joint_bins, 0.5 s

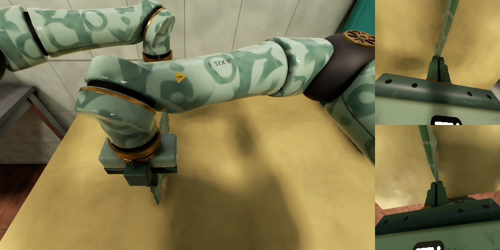R joints 109 -1 -87 110 -120 110 74, 340 73 929, 0 1 -100, 2 -100 -1, 2. L joints 115 16 -101 76 -110 103 26, 579 71 929, 0 0 -100, 0 100 0, 2. Torso joints 222. Base. Head 0 48. Camera 196 1 1254, 67 0 -74, 0 -100 0

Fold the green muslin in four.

115 147 122 149 117 116 137 4 120 111 123 117 123 125 136 4 128 128 128 128 128 128
